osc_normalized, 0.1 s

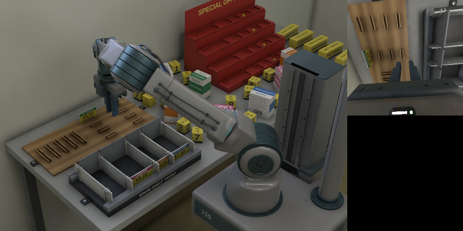R 113 -541 114, -1 1 -100, 1 100 1, 20. Base. Camera 965 611 1115, -57 -58 -58, -72 70 0

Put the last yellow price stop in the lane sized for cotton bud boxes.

[0.001, -0.141, -0.021, 0.000, 0.000, 0.000, 0.64, 0.000, 0.000, 0.000]
